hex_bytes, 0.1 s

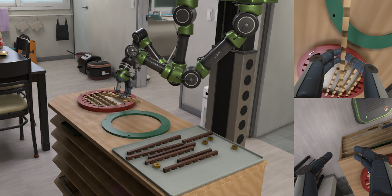R -57 559 2275, 0 100 0, 35 0 -94, 54, tips 0 -36 145, 12 35 147, -12 35 147. L -106 602 1811, 4 100 3, -63 4 -77, 7, tips 0 13 145, 12 -12 146, -12 -11 147. Base. Camera 1527, 1 32 95, 100 -3 0

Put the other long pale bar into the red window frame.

8008008008008008009338008008008008008008008008006B07908127F980A8ABFFF800800800800800800800800800800800800
